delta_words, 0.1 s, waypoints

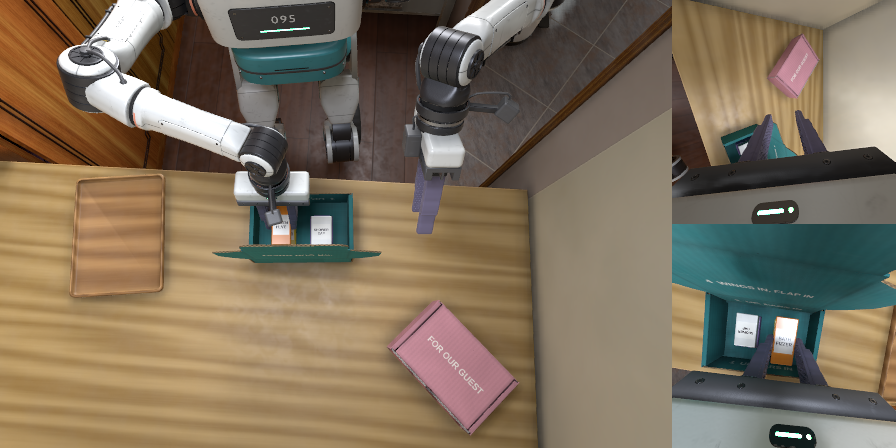R -108 894 204, 0 98 -21, -100 0 0, 39. L 145 694 170, 0 82 -57, 0 -57 -82, 42. Base. Camera 983, 1 98 22, 100 -1 0

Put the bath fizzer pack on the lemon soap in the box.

R down 44 near 4 tipaway 0 close 3 L right 0 B500500500
